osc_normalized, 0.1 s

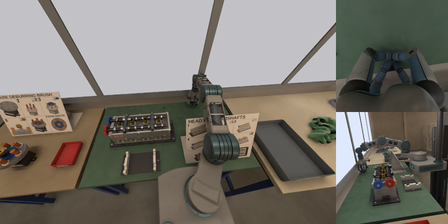R 727 -141 16, 0 0 -100, 84 55 0, 10, tips 0 -16 155, 15 0 154, 0 14 154, -13 0 154. Base. Head -6 49. Camera 18 155 743, 66 -7 -75, -10 -99 0

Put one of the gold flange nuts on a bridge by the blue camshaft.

[-0.011, 0.020, 0.060, -0.011, -0.033, 0.076, 1.00, 0.000, 0.000, 0.000, 0.000, 0.000, 0.000, 0.000, 0.000, 0.000, 0.000, 0.000, 0.000, 0.000, 0.000, 0.000, 0.000, 0.000]
